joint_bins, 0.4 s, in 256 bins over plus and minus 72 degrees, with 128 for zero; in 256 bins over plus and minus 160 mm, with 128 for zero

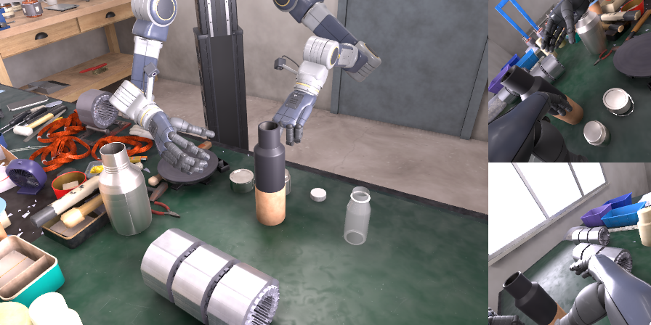R joints 57 24 -50 99 63 -54 32, 562 -158 206, 27 87 -41, 96 -28 4, 96, tips 15 -10 124, 21 104 125, 4 104 125, -13 105 122, -28 102 103. L joints 33 55 -67 91 60 -73 -10, 514 43 138, 0 0 -100, -56 83 0, 78, tips 15 0 125, 24 -93 126, 6 -93 125, -10 -40 66, -21 -39 60. Torso joints 555. Camera 1317 -234 646, -82 17 -55, 24 97 -5

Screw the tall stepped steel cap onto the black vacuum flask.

123 108 129 112 155 151 99 255 128 128 128 128 128 128 128 128 128 128 128 128 128 128 128 127 124 123 123 128 134 120 209 128 128 128 128 128 128 128 128 128 128 128 128 128 128 128 129
